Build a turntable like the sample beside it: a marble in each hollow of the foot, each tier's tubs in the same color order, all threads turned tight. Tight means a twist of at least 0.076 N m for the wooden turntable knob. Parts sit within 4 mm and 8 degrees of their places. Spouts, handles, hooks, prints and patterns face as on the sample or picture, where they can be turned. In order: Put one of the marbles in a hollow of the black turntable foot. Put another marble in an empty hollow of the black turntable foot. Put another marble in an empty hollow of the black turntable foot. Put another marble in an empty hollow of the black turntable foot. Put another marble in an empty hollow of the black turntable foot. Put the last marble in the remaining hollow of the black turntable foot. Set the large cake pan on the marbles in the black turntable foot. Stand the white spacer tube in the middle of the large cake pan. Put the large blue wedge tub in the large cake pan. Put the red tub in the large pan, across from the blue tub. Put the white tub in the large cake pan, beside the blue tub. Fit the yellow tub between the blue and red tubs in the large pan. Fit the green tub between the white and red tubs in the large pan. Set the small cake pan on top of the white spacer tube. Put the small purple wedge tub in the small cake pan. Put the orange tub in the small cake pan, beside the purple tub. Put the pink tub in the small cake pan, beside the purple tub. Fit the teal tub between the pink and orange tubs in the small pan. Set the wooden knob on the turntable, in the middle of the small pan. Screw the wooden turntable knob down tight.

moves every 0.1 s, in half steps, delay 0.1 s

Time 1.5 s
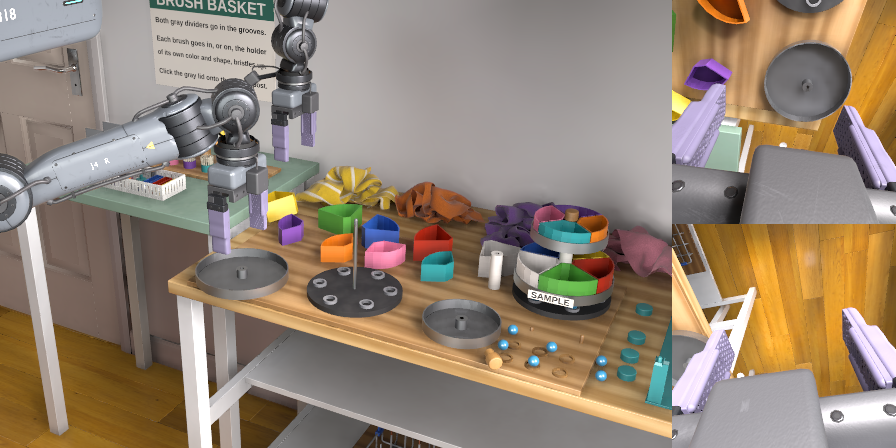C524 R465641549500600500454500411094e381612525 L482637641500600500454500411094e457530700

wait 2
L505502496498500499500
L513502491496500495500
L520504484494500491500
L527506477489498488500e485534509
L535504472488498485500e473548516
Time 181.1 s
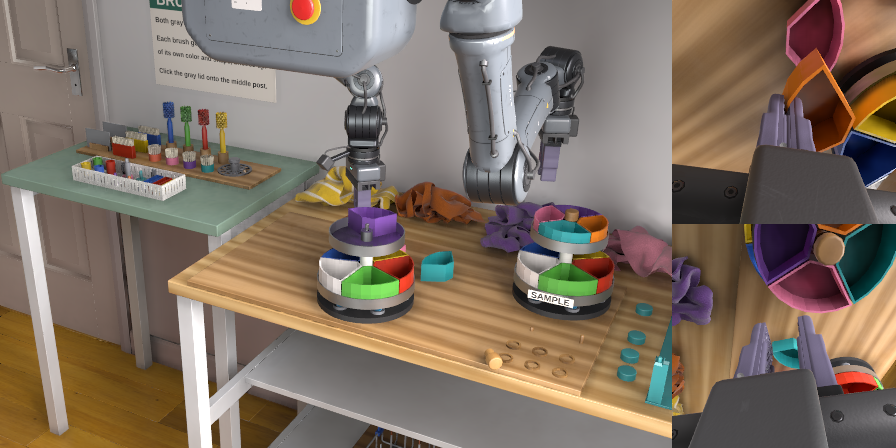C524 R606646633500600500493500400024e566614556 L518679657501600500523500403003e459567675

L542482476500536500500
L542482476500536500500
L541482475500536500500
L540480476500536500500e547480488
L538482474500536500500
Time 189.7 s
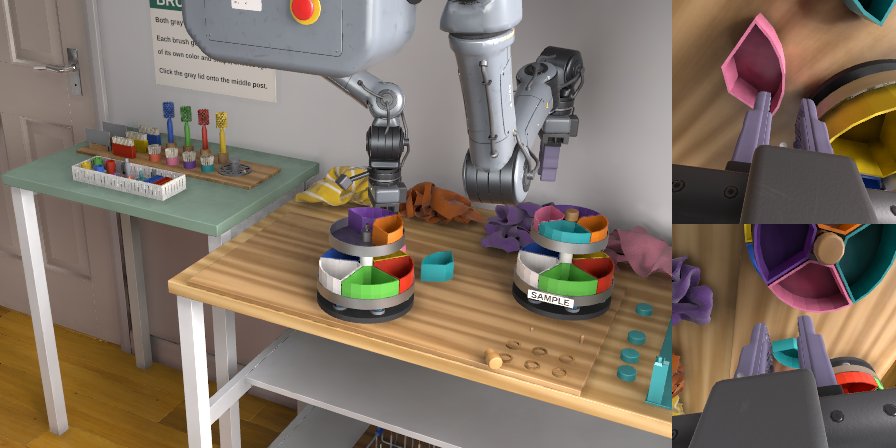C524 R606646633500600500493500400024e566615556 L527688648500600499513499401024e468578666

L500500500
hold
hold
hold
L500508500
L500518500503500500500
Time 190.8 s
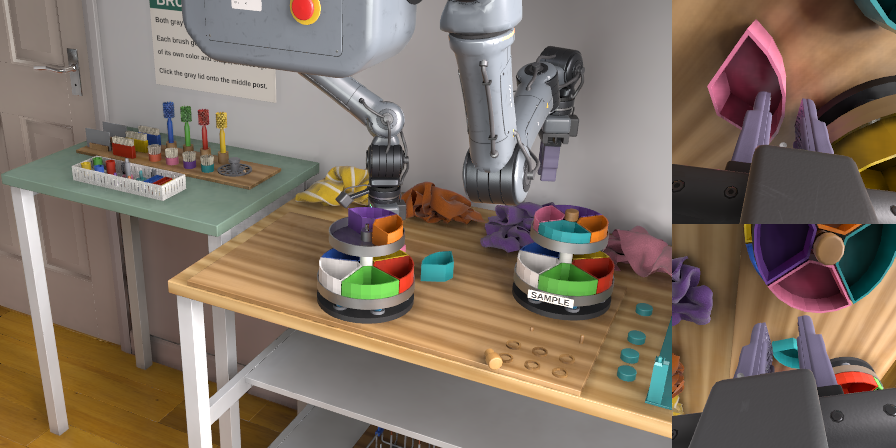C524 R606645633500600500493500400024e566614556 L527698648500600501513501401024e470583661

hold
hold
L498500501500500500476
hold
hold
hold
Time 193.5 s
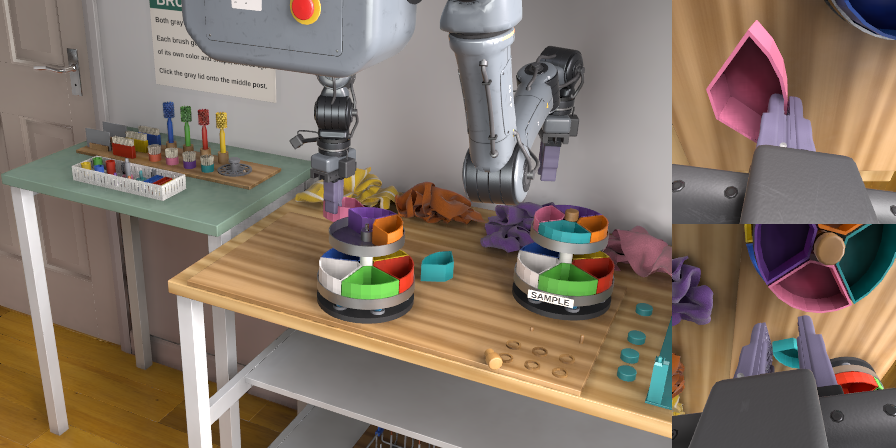C524 R606645633500600500493500400024e566614556 L501674657500600500435500424003e447559680

L478472495500536500500e488468510
L481472489500536500500
L484472487500536500500
L487474484500534500500
L491474479500534500500e494488502
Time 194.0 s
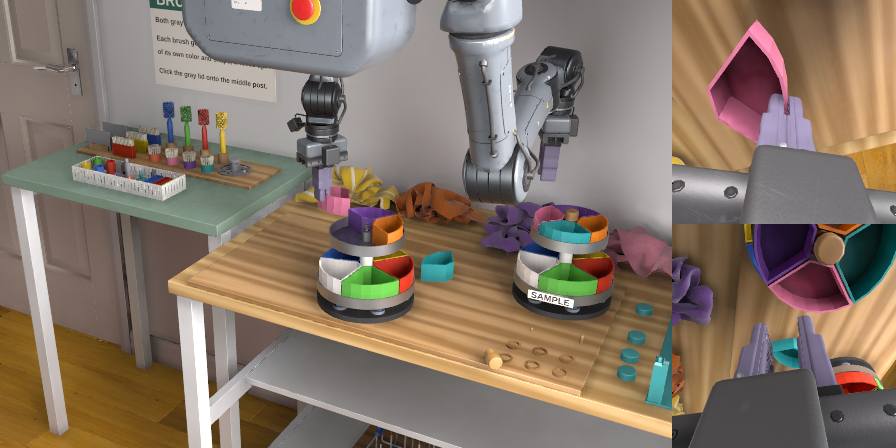C524 R606645633500600500493500400024e566615556 L495666654501600500412501452003e444551682

L496472475500536500500e490498500
L497472471500536500500e497498500
L499472467500536500500
L504472463500536500500
L507474461500536503500
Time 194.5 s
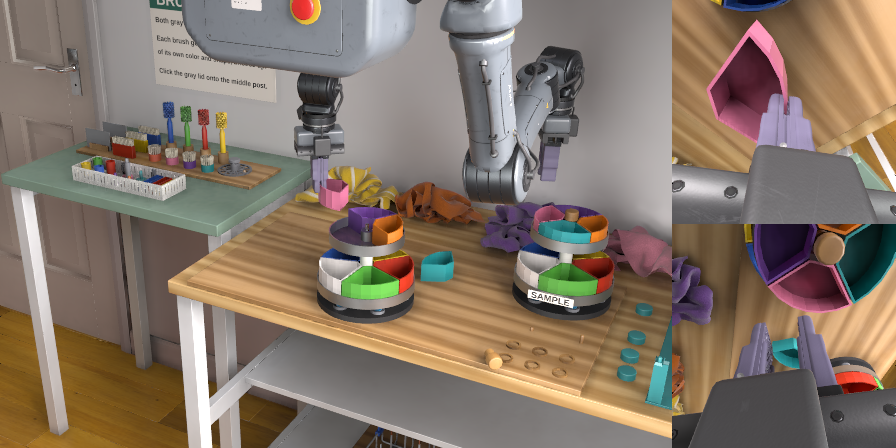C524 R606646633500600500493500400024e566614556 L494657645501600500401501488003e445547683

L510474458498536501500
L510472456500534500500
L509472457500534500500
L510472456500536500500
L512474457500536500500e549482494
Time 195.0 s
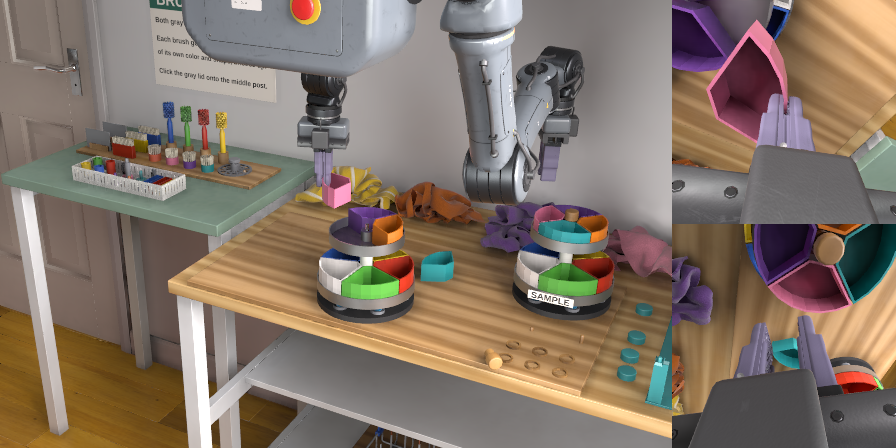C524 R606646633500600500493500400024e566614556 L497650633500600500403500522003e455544682

L510482458500534500500
L508496462500532500500
L507524471500524500500
L505548481498516501500
L501550489
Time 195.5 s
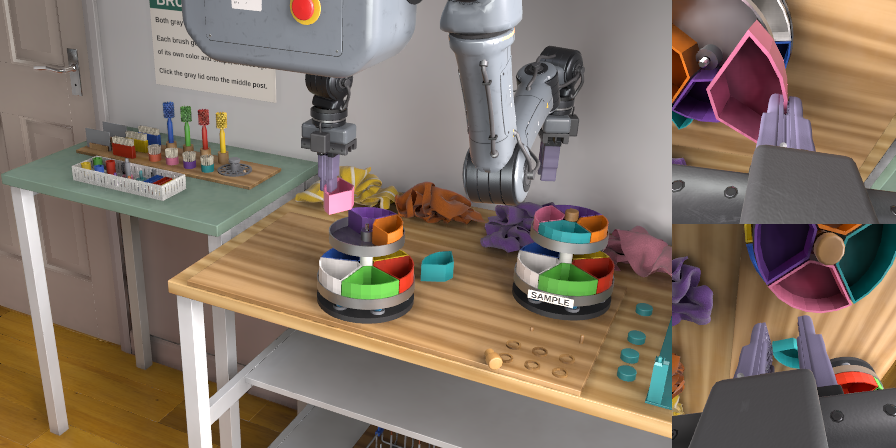C524 R606645633500600500493500400024e566615556 L499653624500600500412500547003e465547679

L500538497500502500500
L500520500
L500506500
hold
hold
L507500499
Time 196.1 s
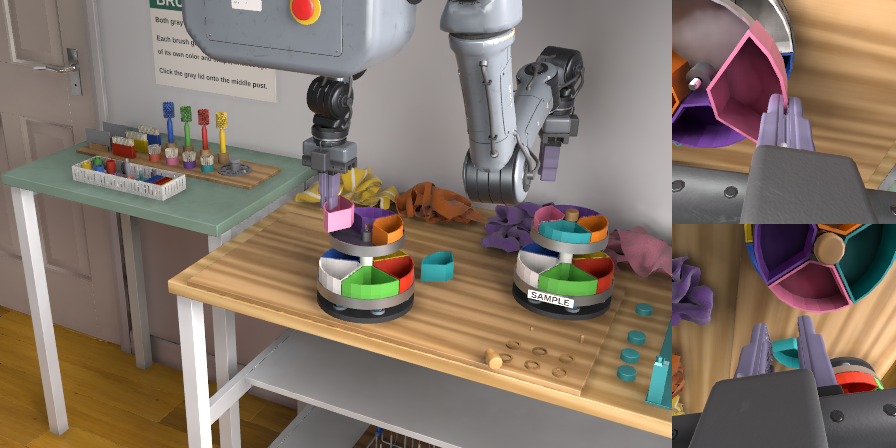C524 R606645633500600500493500400024e566615556 L499658624500600500412500548003e466551678

L514500499500500497500
L517502496
L515504496
L510510497
L504516499
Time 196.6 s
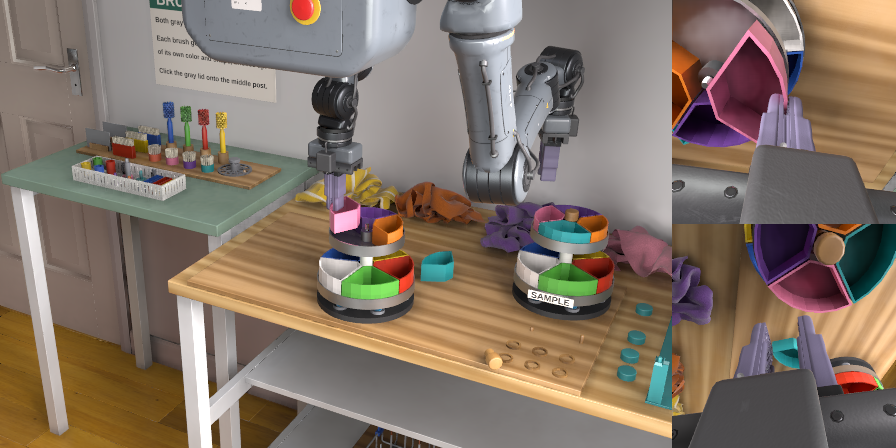C524 R606645633500600500493500400024e566615556 L503659623501600500412501548003e468553677

L500520500
L498524501
L500522500
L499516498500500500521
L500508500
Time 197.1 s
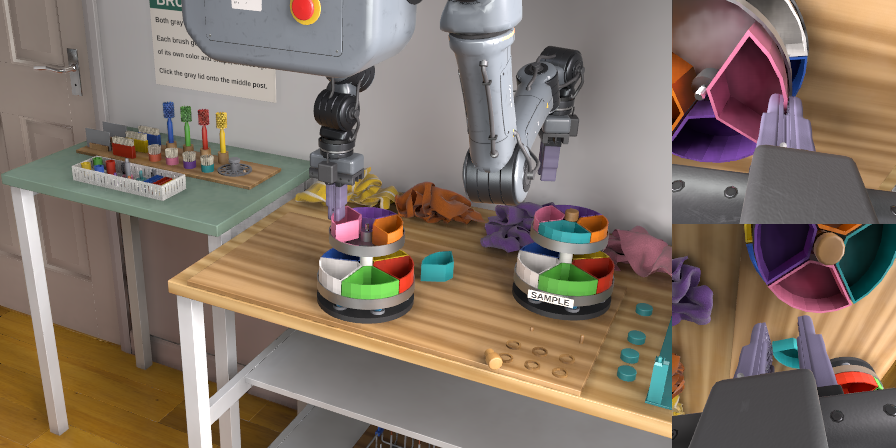C524 R606646633500600500493500400024e566615556 L503664623501600500412501548003e468556676

hold
hold
hold
L500500500
hold
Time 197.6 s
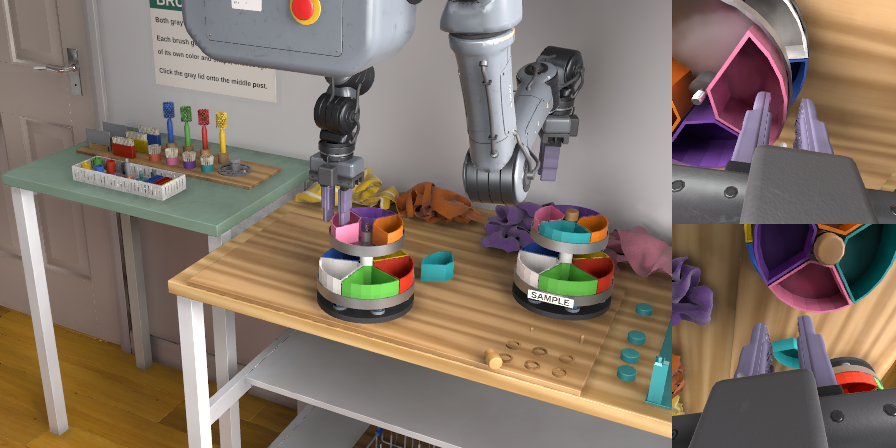C524 R606645633500600500493500400024e566615556 L503665623501600500412501548024e468557676

hold
R500518500 L500486500
R500536500 L498470501e507472505
R500550500 L495458509500502500500e498464510
R500554500 L489458522500504500500
R497530493 L480484542500506500500
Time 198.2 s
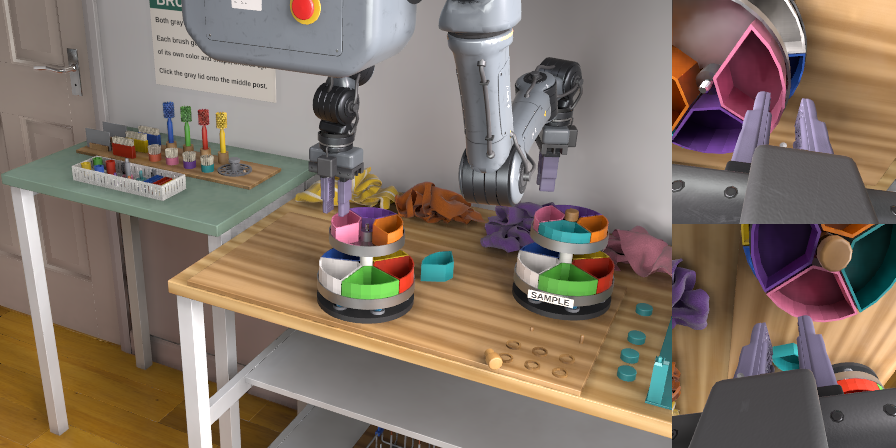C524 R606654633500600500493500400024e563615556 L502658624501600500413501549024e466550678

R492502481 L477514557501508502500
R483494450 L496532562500510500500
R473496422 L524540558500510500500e474526500
R466500404 L550544542500510500500e507538489
R465500400 L571544528500512500500
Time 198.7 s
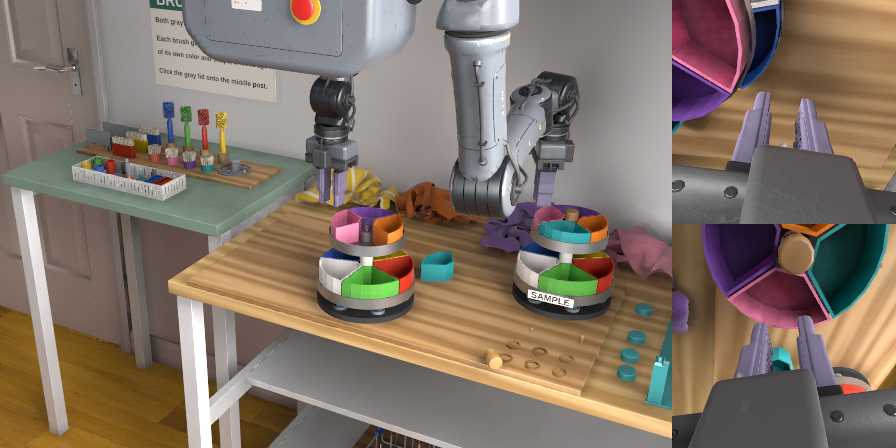C524 R601656620500600500493500400024e557617540 L503664640500600500417500556024e459553680

R465500400 L585542519500512500500
R465504400 L588542514500510500500
R465518402 L587542509500510500500
R466534410 L587542507502510499500
R473560429 L589542505502512499500
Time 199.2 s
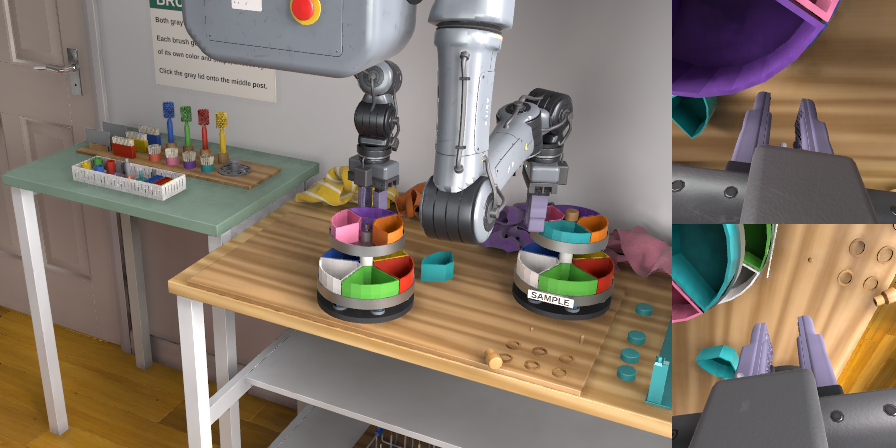C524 R592657595500600500493500400024e544615520 L524675644500600499423500564024e474559673

R482578453 L589542505500512500500
R491568476 L586540508502510499500e561542435
R498546491 L580536507502508499500e552546430
R500522500 L559528504502506499500e536540440
L538516503502504499500e520528458
